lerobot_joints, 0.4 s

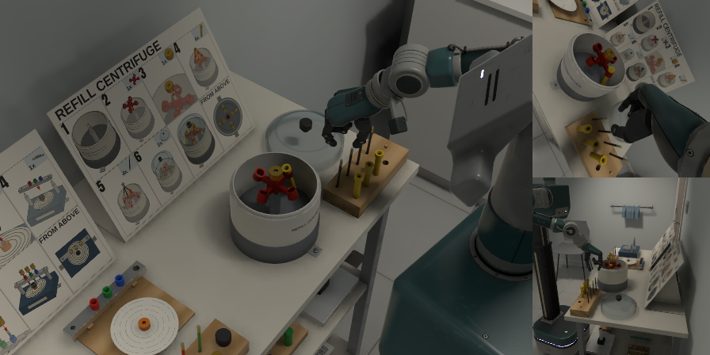R joints 95 75 -115 106 82 -35 -10, 518 -303 165, 7 -14 -99, 76 64 -4, 16, tips 15 25 125, 15 69 125, 6 43 74, -10 40 66, -22 39 60. Torso joints 753. Base. Camera -114 509 1169, 49 -47 -74, -68 -73 1
{"j1.pos": 95.4, "j2.pos": 75.2, "j3.pos": -115.3, "j4.pos": 106.1, "j5.pos": 81.6, "j6.pos": -34.8, "j7.pos": -9.5, "grip.pos": 17, "thumb_x.pos": 14.8, "thumb_y.pos": 24.7, "thumb_z.pos": 124.7, "index_x.pos": 15.2, "index_y.pos": 68.8, "index_z.pos": 125.5, "middle_x.pos": 6.1, "middle_y.pos": 43.4, "middle_z.pos": 74.1, "ring_x.pos": -9.6, "ring_y.pos": 40.5, "ring_z.pos": 65.7, "little_x.pos": -21.6, "little_y.pos": 38.6, "little_z.pos": 59.6, "t1.pos": 753.3, "forward.pos": 0.0, "left.pos": 0.0, "turn_left.pos": 0.0}

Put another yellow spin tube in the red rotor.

{"j1.pos": 89.1, "j2.pos": 78.1, "j3.pos": -109.3, "j4.pos": 89.4, "j5.pos": 123.1, "j6.pos": -46.7, "j7.pos": -63.7, "grip.pos": 17, "thumb_x.pos": 14.8, "thumb_y.pos": 24.8, "thumb_z.pos": 124.7, "index_x.pos": 14.6, "index_y.pos": 69.3, "index_z.pos": 125.3, "middle_x.pos": 6.3, "middle_y.pos": 43.6, "middle_z.pos": 74.1, "ring_x.pos": -9.6, "ring_y.pos": 40.6, "ring_z.pos": 65.7, "little_x.pos": -21.4, "little_y.pos": 38.6, "little_z.pos": 59.7, "t1.pos": 753.3, "forward.pos": 0.0, "left.pos": 0.0, "turn_left.pos": 0.0}
